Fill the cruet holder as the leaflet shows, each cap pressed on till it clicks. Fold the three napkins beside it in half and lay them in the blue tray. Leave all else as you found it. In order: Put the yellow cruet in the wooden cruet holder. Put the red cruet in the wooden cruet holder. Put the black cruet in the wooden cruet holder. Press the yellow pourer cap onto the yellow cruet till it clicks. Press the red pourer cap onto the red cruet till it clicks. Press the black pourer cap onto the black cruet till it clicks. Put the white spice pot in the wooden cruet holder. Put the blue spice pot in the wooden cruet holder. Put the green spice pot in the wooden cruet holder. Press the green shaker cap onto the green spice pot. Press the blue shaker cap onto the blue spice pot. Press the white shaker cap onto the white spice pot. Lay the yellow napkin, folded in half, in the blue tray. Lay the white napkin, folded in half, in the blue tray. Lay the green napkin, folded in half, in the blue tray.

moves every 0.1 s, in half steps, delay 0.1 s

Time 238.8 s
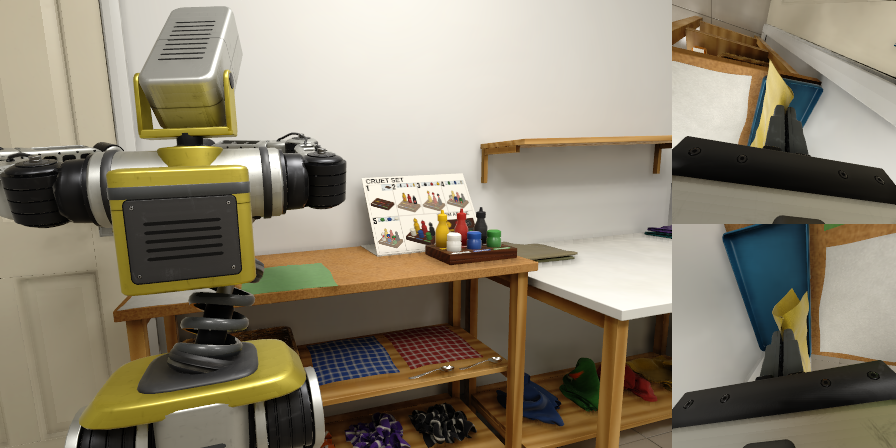C509 R395539532480592534530539413002e476494494 L350540517499591541469461587002e320497431

R518502563514504504500 L514500571512506505500
R517502566514504506500 L514500571514504506500
R516502564514506506500 L516500570514504506500
R516500564514506504500 L516500570514504504500e533500538
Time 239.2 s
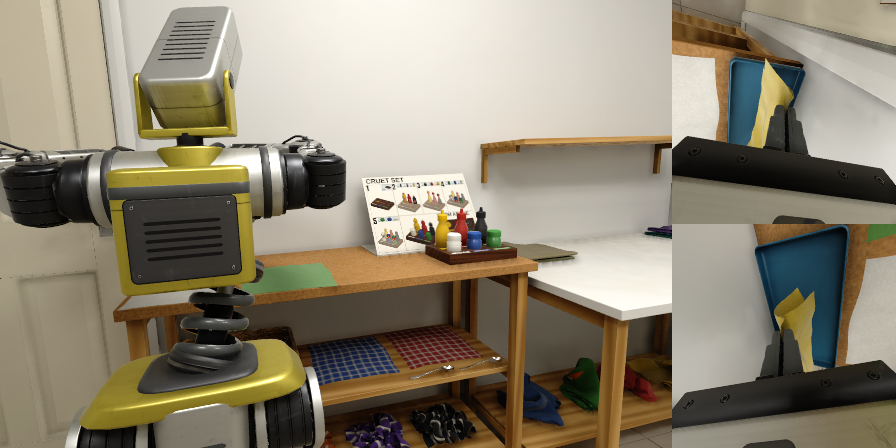C509 R399539546477587543526548416002e478496495 L353540532497587549474452584002e326498441

R518500563512504505500 L514498569514504504500
R516502556510504505500 L511498561512504505500
R513502546509504503500 L510500551509502503500
R508500533509502501500 L508500537508502504500
